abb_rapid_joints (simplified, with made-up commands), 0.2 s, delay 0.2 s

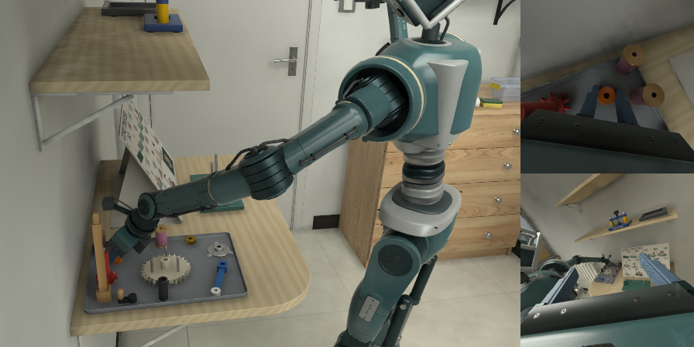R joints 47 48 21 110 -55 88 -7, 355 -270 572, 27 96 -7, 95 -28 -12, 110. L joints 42 70 -70 69 -110 27 21, 520 564 20, 57 12 -81, 20 -98 0, 30. Torso joints 499. Base. Camera -305 1224 729, 49 -76 -43, -83 -56 4
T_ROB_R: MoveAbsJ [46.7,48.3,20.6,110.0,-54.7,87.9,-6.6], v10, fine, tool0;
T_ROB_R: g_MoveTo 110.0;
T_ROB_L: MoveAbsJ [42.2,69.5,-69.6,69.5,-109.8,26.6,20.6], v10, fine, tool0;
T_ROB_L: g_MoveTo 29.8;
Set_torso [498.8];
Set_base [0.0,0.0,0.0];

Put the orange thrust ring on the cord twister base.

T_ROB_L: MoveAbsJ [41.6,74.9,-69.0,77.8,-113.2,28.3,26.1], v200, fine, tool0;
T_ROB_L: g_MoveTo 0.0;
Set_base [-0.3,0.0,0.0];
